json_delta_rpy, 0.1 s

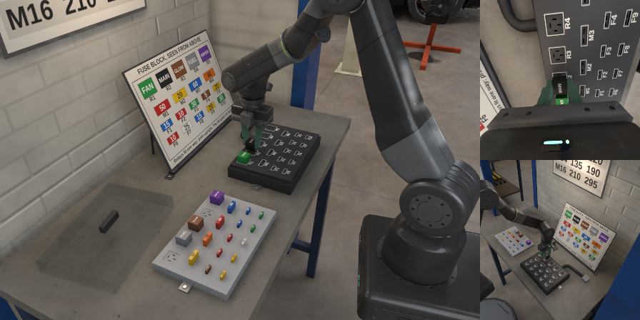R 503 -275 60, 0 0 -100, -98 18 0, 27. Base. Camera 279 631 653, 23 -79 -58, -96 -27 -1

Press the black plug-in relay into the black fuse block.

{"arm": {"grip": 0.00}}
